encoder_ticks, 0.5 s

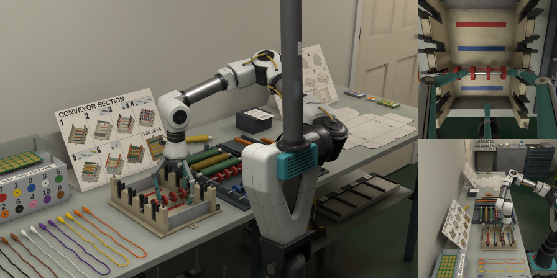R joints 115 23 -113 101 -75 73 13, 473 6 67, 0 -1 -100, -51 -86 0, 105, tips 0 -59 199, 51 30 199, -50 29 200. Torso joints 278. Base. Camera -913 1143 1033, 68 -62 -39, -68 -74 1
3361,2311,767,3202,1195,2881,2198,105,0,-59,199,51,30,199,-50,29,200,278,0,0,2048

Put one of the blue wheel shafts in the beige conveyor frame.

3425,2404,805,3256,1250,2957,2161,78,0,-43,199,37,22,199,-36,20,199,277,0,0,2048
